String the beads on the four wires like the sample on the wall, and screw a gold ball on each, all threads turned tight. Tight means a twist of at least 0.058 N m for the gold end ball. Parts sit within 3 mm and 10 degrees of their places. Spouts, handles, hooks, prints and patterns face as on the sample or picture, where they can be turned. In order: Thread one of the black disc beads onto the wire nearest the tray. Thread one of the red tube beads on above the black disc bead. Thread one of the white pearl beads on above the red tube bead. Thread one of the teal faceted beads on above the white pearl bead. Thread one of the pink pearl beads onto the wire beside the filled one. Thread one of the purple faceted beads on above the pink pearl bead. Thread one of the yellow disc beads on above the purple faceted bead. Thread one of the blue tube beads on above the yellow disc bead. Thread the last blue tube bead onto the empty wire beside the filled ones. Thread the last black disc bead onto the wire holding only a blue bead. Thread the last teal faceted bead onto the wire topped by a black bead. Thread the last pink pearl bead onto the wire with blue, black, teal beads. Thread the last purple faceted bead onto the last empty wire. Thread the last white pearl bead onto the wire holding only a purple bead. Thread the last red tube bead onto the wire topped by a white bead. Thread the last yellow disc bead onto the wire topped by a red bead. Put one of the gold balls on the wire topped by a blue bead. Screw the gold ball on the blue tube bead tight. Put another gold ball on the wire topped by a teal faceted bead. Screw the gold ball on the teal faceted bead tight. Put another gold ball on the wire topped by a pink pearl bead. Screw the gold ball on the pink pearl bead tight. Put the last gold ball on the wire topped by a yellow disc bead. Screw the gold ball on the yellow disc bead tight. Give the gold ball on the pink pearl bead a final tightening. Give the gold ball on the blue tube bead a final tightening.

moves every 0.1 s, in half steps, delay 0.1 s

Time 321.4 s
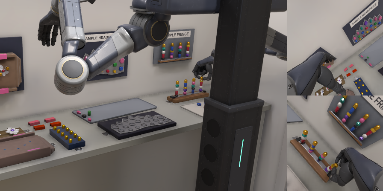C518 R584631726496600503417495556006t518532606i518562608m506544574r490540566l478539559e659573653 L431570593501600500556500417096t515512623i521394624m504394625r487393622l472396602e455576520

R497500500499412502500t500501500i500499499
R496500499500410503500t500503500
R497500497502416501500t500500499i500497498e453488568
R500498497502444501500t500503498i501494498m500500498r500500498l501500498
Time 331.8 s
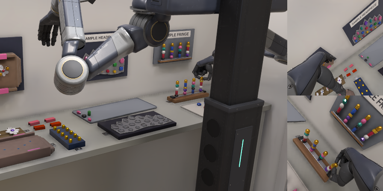C518 R584632727497600502414496551005t518532606i518562608m507543574r490540566l479539559e657577653 L431570593501600500556500417096t515512623i521394624m504394625r487393622l472396602e455576520

R497498497499410502500t500502500i500500499
R497498497502412501500t500499499i500498498
R498498499502422501500t500502498i500496497m500500498r500501498l500500498e454482566
R500498497502474501500t500504497i501494497m500500497r500500497
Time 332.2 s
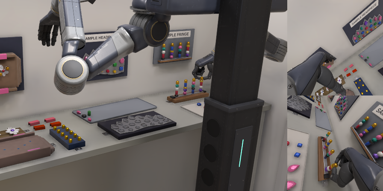C518 R583632727495600499401495488005t518532606i518560608m507543574r490540566l479539559e649577665 L431570593501600500556500417096t515512623i521394624m504394625r487393622l472396602e455576520

R503498497500538500500m500500497l501500497
R503498497500574500500t500505498i501494498m500500497r500500497e542512438
R504498498500586500500m500500497r500500497l501500498
R504498498501588498500m500500497l500500498
